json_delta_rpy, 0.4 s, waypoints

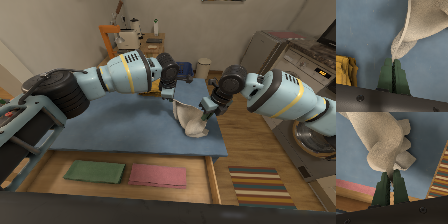R 517 -148 931, 8 15 -99, 41 -90 -10, 8. L 626 10 939, 28 -9 -96, -95 14 -29, 3. Base. Head 3 48. Camera 183 4 1333, 67 3 -74, 5 -100 0

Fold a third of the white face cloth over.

{"right": {"position": {"x": 30.0, "y": 1.6, "z": 40.0}, "rotation": {"roll": -0.8, "pitch": -5.6, "yaw": 13.8}}, "left": {"position": {"x": 8.4, "y": 30.5, "z": 30.0}, "rotation": {"roll": 1.6, "pitch": 1.4, "yaw": -1.0}, "grip": 0.05}, "base": {"forward": 0.0, "left": 0.4, "turn_left": 0.0}}
